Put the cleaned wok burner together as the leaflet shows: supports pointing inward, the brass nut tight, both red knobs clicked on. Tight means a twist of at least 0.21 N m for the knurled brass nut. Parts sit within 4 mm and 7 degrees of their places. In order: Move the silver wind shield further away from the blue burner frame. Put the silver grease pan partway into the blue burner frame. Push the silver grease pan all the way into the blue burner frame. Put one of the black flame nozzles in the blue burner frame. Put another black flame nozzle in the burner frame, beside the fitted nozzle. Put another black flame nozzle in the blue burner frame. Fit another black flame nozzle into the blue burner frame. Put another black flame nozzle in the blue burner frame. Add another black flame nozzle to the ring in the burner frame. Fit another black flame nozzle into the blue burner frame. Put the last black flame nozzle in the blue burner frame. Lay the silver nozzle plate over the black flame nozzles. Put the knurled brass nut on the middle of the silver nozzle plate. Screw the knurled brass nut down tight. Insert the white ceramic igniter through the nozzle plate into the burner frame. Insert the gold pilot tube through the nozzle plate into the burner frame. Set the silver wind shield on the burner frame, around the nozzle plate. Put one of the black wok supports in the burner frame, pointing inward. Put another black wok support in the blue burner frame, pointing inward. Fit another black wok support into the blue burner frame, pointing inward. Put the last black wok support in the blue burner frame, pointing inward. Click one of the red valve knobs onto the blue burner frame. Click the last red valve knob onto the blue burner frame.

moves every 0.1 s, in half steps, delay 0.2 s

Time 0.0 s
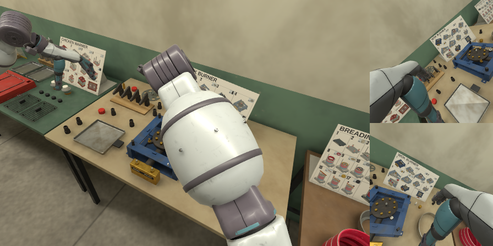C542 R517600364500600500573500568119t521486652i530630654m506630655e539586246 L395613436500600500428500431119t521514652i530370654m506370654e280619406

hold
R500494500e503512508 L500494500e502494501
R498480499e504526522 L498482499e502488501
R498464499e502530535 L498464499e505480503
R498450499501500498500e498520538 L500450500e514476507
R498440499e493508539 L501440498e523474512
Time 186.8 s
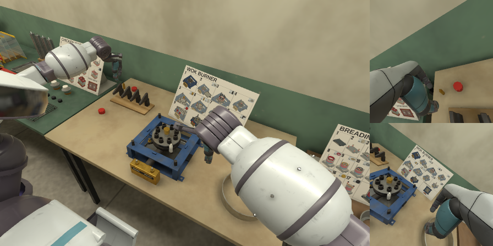C542 R537627356501600500541499591020t522530653i523586655m509554593e585580231 L410660533501600498498498400024t522473653i522411655m508446593e335620420

R577500430502460501500 L502524513
R575500431499462502500e451550409
R568500439499466502500
R558500449500470500500
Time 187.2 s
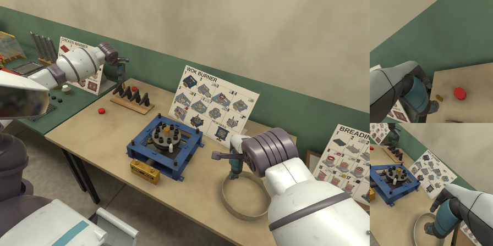C542 R552627342501600501514499599020t522530653i523586655m509554593e575592205 L412668539501600499504499400024t521473653i522411655m508446593e342622423

R545502461498476499500 L499502502
R533502472497482501500
R517500484497490501500
hold
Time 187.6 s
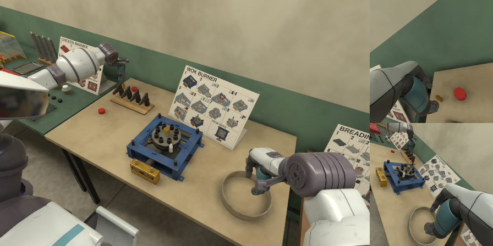C542 R564627330500600501493499600020t522530653i523586655m509554593e568598194 L412668539501600500504500400024t521473653i522411655m508446593e342622422

R500500500
hold
hold
L504510497500498500500t500497500i500504500
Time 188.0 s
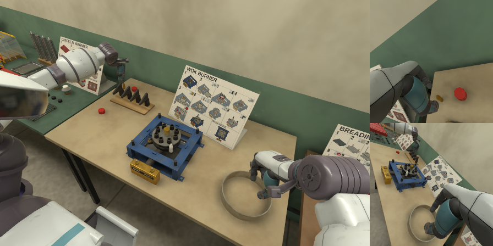C542 R567627328500600501488499599020t522530653i523586655m509554593e567599193 L412668540501600500504500400024t521473653i522411655m508446593e342622422

L508522497501498498500t500495500i501506500
L508538497
L503548499t500496500i501506500
L500548500t499496500i500505500
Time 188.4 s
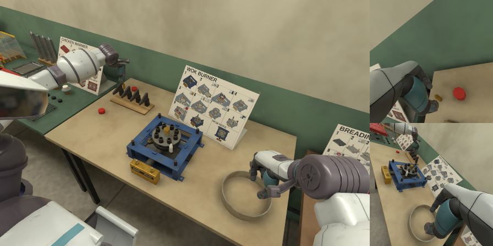C542 R566627328500600500488500599020t522530653i523586655m509554593e567599193 L413670539501600500505500400021t522471653i522414655m508446593e342623422

L500536500t499496500i500505500
L500518500t500496500i500506500
Lt500495500i500506500
Lt501495500i501506500
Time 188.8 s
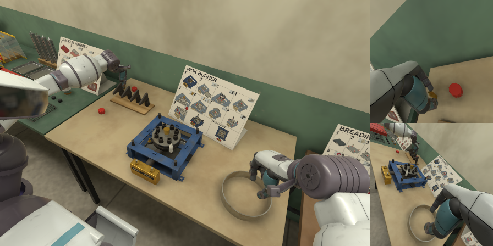C542 R566627328500600500488500599020t522530653i523586655m509554593e567599193 L413679539501600500505500400012t521466653i523420655m508446593e343626421

Lt500495500i501506500
Lt500495500i501506500
Lt500499500i500502500
Lt501495499i501505498m500500499
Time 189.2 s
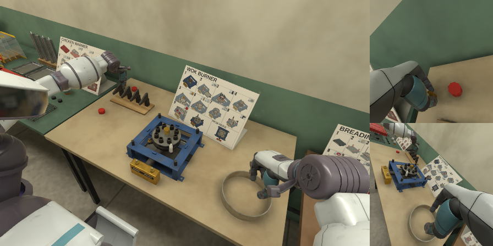C542 R566627328500600500488500599020t522530653i523586655m509554593e567599193 L413680539501600500505500400004t522460653i524427655m508446593e343627421

Lt501491497i502510496m500501496
Lt501488496i502512495
Lm500500496
Lt501487496i501512496m501500496
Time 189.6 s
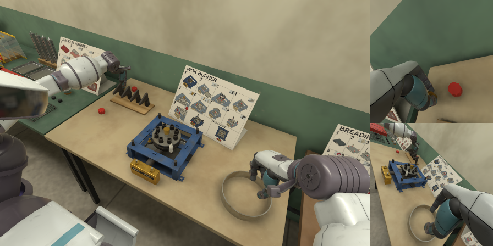C542 R566627328500600500488500599020t522530653i523586655m509554593e567599193 L413680539501600500505500400001t522459654i525429655m508446592e343627421

Lm501500496
Lt502488497m500500496
L500490500m500500496
L500474500
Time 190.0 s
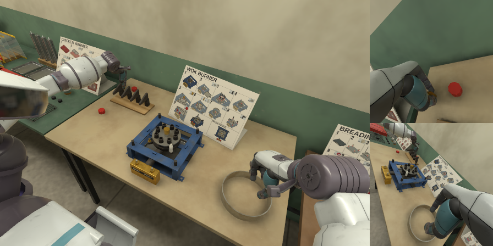C542 R566627328500600500488500599020t522530653i523586655m509554593e567599193 L413680539501600500505500400000t521459653i524429655m509446586e343627421

L500448500500498500500m500500496
L500426500e494468508
L502406496500496500500e494458511
L503394490m500498498
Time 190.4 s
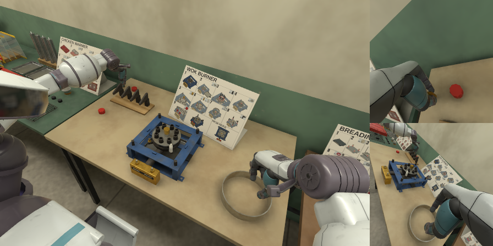C542 R566627328500600500488500599020t522530653i523586655m509554593e567599193 L413675539501600500505500400001t521459653i524429655m509446582e343625422

L513398471500496500500
L524418445
L537444420499496502500
L545472406e475498492
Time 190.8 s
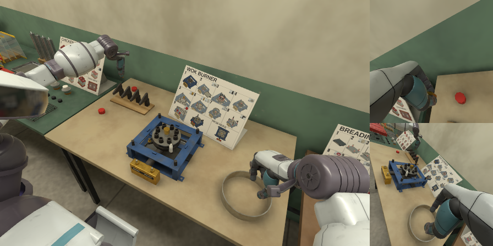C542 R566627328500600500488500599020t522530653i523586655m509554593e567599193 L414655537502600501508500400001t521459653i524429655m509445579e341618423

L549492397497498501500e478504491
L550500395497496501500e482508491
L550500395e489508494
L550502395497496501500t504487497i502511497
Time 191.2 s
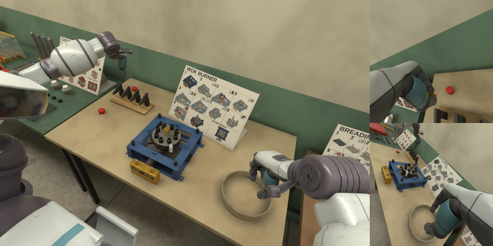C542 R566627328500600500488500599020t522530653i523586655m509554593e567599193 L422648519501600501510501400002t521459653i524429655m509444579e336617422

L548502394
L551502394497496501500
L551502394
L551502394496498500500e521512504
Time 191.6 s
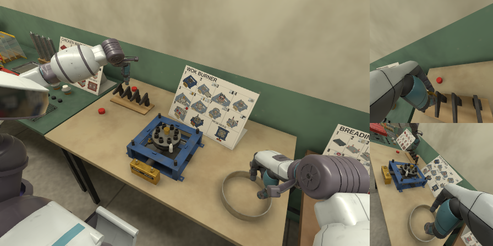C542 R566627328500600500488500599020t522530653i523586655m509554593e567599193 L432648498501600501512501401001t522458653i524429655m509444579e334619420

L550502395496498500500t501489497e524510506
L550500395497496501500e532512508
L551502394497496501500e541516508
L551502394497496501500e546512511
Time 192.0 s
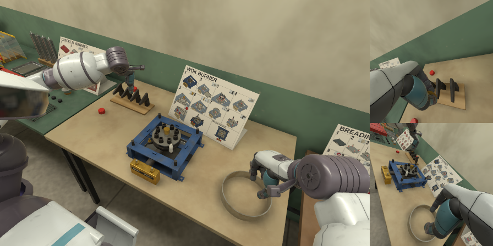C542 R566627328500600500488500599020t522530653i523586655m509554593e567599193 L441648477501600501514501401001t522458653i525428655m509444579e337622421

L551500394e545486517
L552500392497498501500e543456525
L551498394497496501500e546434529
L551500394e558430528
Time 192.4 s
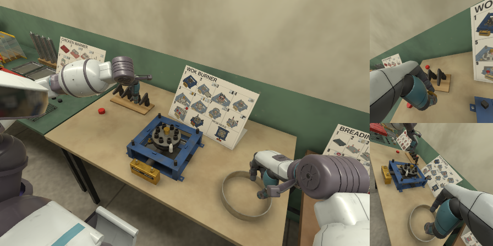C542 R566627328500600500488500599020t522530653i523586655m509554593e567599193 L451648456501600501517500401001t522458653i525429655m509444579e345623423

L551500394497498501500e563426526
L551502394497498501500e576422524
L551500394497496501500e584418521
L551500394e591414516
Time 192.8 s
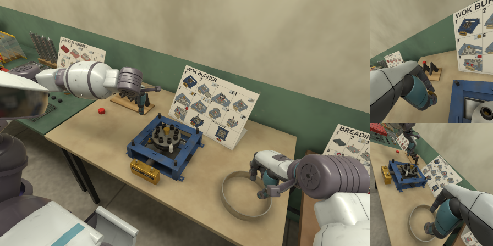C542 R566627328500600500488500599020t522530653i523586655m509554593e567599193 L461648434501600501519500402001t522458653i525429655m509444579e355610428

L547504401497498501500e592416510
L540510415497498501500e587424502
L528520438497498501500e569438498
L516530470e537452499
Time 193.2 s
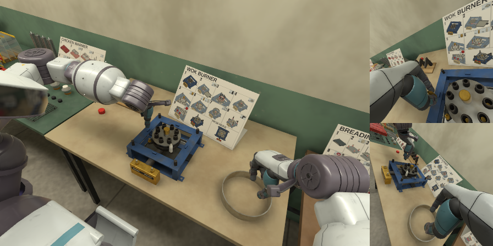C542 R566627328500600500488500599020t522530653i523586655m509554593e567598193 L471648414501600501521500402001t522458653i525429655m509444579e372594431

L504530493e514470498
L499516502
L500500500
hold
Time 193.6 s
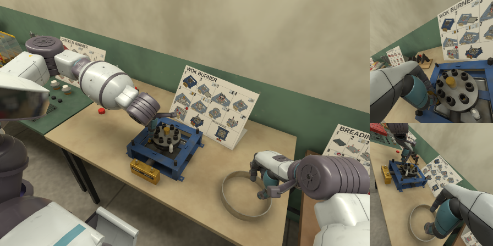C542 R567627328500600500488500599020t522530653i523586655m509554593e567599193 L474654406500600500522500403001t522458653i525429655m509444579e381584431

hold
hold
L496502498
L494504495e504490497
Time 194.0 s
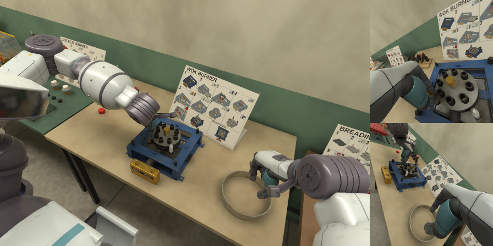C542 R566627328500600500488500599020t522530653i523586655m509554593e567599193 L474654406500600500522499402001t522458653i525429655m509444579e381583431

L490506493499500502500e501482498
L492506494e504484497
L496508495e500490500
L498512499e503492499
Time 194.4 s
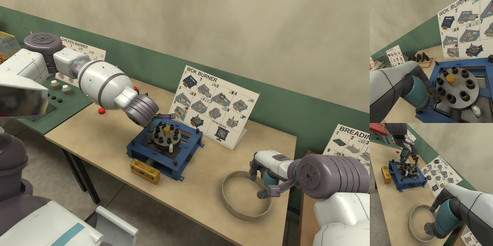C542 R566627328500600500488500599020t522530653i523586655m509554593e567599193 L473655405500600499522499402001t522458653i525429655m509444579e381582431

L502510501e505486498
L502510501e505484498
L500512500e505488498
L500512500e505490498
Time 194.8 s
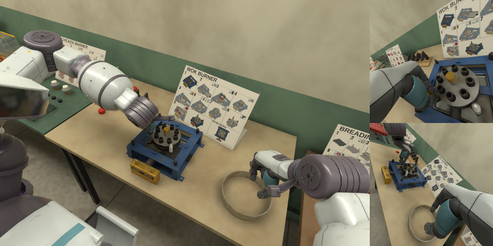C542 R566627328500600500488500599020t522530653i523586655m509554593e567599193 L473657404500600499522499402001t522458653i525429655m509444579e382579431

L500512500e508490497
L500512500e505488498
L500512500e505492498
hold
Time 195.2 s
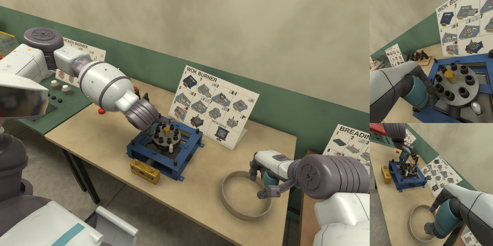C542 R566627328500600500488500599020t522530653i523586655m509554593e567599193 L473660404500600499522499402001t522458653i525429655m509444579e383577431

hold
L500500500
hold
hold
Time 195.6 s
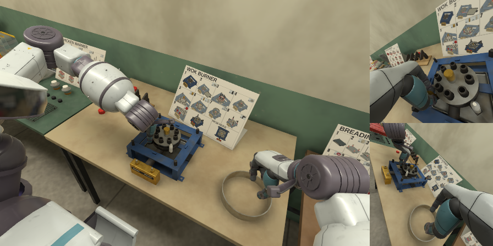C542 R566627328500600500488500599020t522530653i523586655m509554593e567599193 L473660404500600499522499403001t522458653i525429655m509444579e384576430

hold
Lt503489497
hold
Rt500499501i500502501m500500501
Rt499490502i500513502m499501511
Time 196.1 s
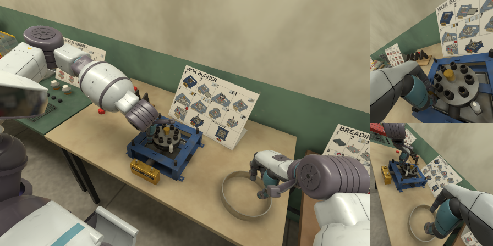C542 R566627328500600500488500599020t522530653i523586655m509554593e567599193 L473660404500600499522499403001t522458653i525429655m509444579e384576430

Rt499475502i503527502m498518541
Rt500464499i507535499m498544556
Rt501470497i507526497m499569545
Rt501480497i508516497m502551520
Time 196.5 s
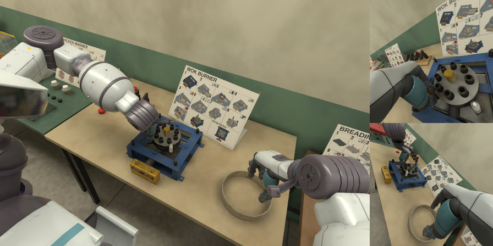C542 R566627328500600500488500599051t521513655i524607657m507561622e567599193 L473660404500600499522499402001t522458653i525429655m509444579e384576430

Rm503530502
Rt500496499m502514499
hold
hold
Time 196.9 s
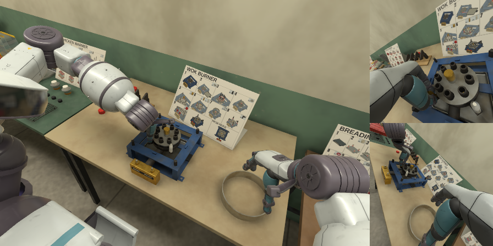C542 R566627328500600500488500599118t522487652i533627655m509624654e567599193 L473660404500600499522499403001t522458653i525429655m509444579e384576430

hold
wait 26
R502500517498500499500t500505501i501500500m500498500 L500500500t501490497e500492500
R507500538494502499500t500509501i500497500m500495500 Lt501495499i501505499e504480497
R512500563489502499500t500512501i500493500m500492500 Lt500501500i500499500
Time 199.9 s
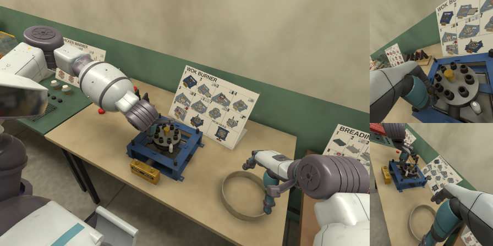C542 R566627328500600500488500599119t522486652i533627655m509630654e567599193 L473660404500600499522499403001t522458653i525429655m509444579e384576430

R517502581488502498500t500512500i500492499m500490500 L501498503
R517516592483504498500t499511500i500494498m500489500 L499502502t500501500
R519526598483504498500t499511500i500494499m500489500 Li500499500
R520544596481504497500t500511500i500492500m500489500 Lt501502500i500498500
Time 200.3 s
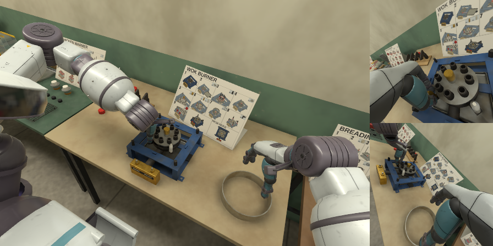C542 R569627339500600494490506599101t522499653i533618656m509622654e575592206 L473660404500600499522499403004t522460654i525427656m509444579e384573430

R517562588483504498500t500511500i500490500m500490500 L500498500t500506499i499494499m500500502
R515578575483504498500t500511500i500490500m500489500e525474603 L500482500t500509499i499491499e501470494
R512586563484504496500t500511500i500490500m500489500 L496464500t499510500i498489500m500501508e492456494
R512588556484504496500t500509500i500489500m500489500 L482440504500506500500t499506500m500500507e463452494
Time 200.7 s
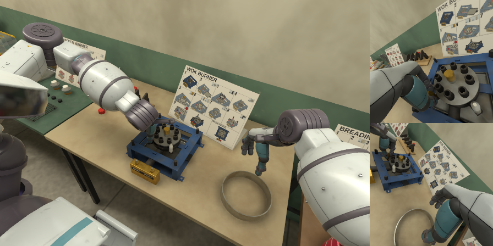C542 R572635357501598481492519598075t521513653i533609655m509608654e584584230 L473660404500600499522499403007t522462653i524425655m509444579e384573430

R511592553483504498500t500508500i500489500m500489500 L461428509500512500500t500502500i499496500m500500508e431458493
R508584549485502499500t500508500i500489500m500489500 L440422516500522500500m500500503e393454489
R506572541488502498500t500508500i500489500m500489500 L424424521500532500500m500500503e361458482
R504556527t500507500i500490500m500496500 L416424522500538500500m500500503e338472474
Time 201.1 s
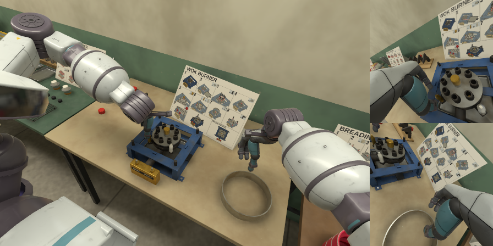C542 R575653369501595468495532595050t521524653i533595654m509594654e588580250 L469649405500600499518499402021t522471653i523414655m509445587e378564429

R503538515499502497500t500502500i500495500m500496500 L412424522500540500500e326498466
R501520503t500502500i500497500m500497500 L407434522500540500500
R500508500501500498500m500498500 L402444523500540500500m500501502
R500500500t501505499i500497499m500497499 L398458526500538500500
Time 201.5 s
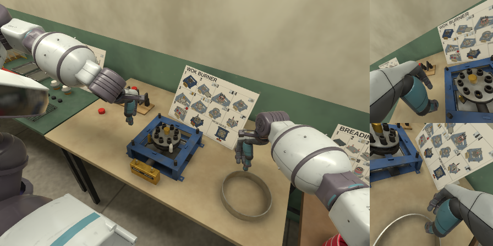C542 R576665375501593462497538593031t521532653i533583655m509585654e588582261 L454634409500600500494500400021t522470653i523413655m509445591e347559424

Rt500501500i500499500m500499500 L398470528499538502500
Rt500502500i500499500m500499500 L396484527497538501500e337556402
Rt500498501i500501501m500501501 L394492526498538499500
Rt500499500 L391498527500538500500
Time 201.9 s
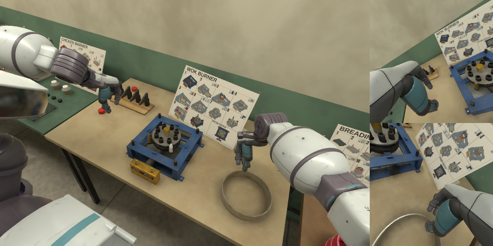C542 R576666375501593463497537593026t522535653i533581654m509582654e589582261 L434625414500600500467500406020t522470653i523413655m509446593e312567410

L389500528500538500500
L388500529499538502500
Rm500499500 L388502529497538501500
L388502529498540499500
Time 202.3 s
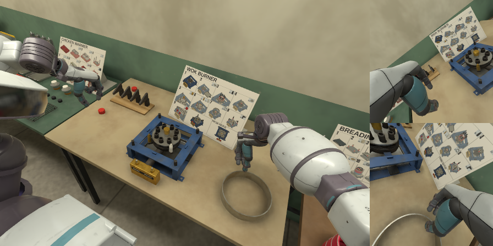C542 R576666375501593463497537593028t521534653i533582655m509582655e589582261 L412624419500600500443500418020t522470653i523413655m509446593e283581387

L389504528500540500500e449562399
L398506526500536500500
L414510523499530502500
L436516519499524502500
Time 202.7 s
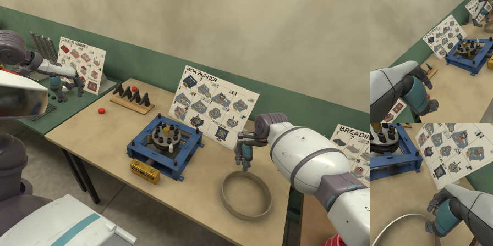C542 R576666375501593463497537593027t521534653i533582655m509582655e589582261 L390624425501600500422500437020t522470653i523413655m509446593e268595364

L458520512499518502500
L477516506499510502500
L490506502499504502500
hold
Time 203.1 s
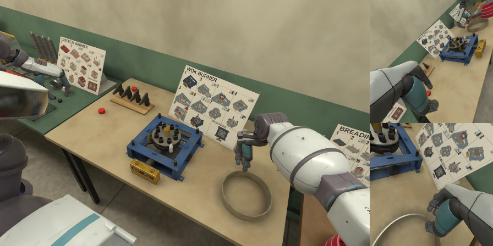C542 R576666375501593463497537593027t521534653i533582655m509581655e589582261 L376627428501600500412501452020t522470653i523413655m509446593e264600354

hold
R498510499i500498500m500499500
R498522499t500504501i500494500m500495500
R498542499i500493500
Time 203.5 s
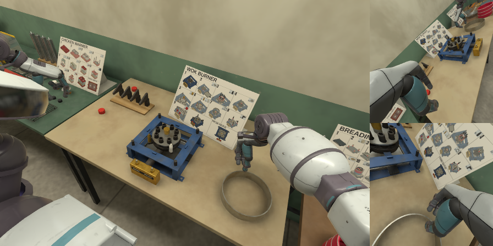C542 R576666375501593463497537593027t521534653i533582655m509581655e589582261 L375628429500600500412500453020t522470653i523413655m509446593e264600353

R500554500t500505500i500493500m500495500
R500554500t500506500i500493500m500495500
R500542500t500506500i500493500m500495500
R498522499500500500500t500505500i500493500m500495500
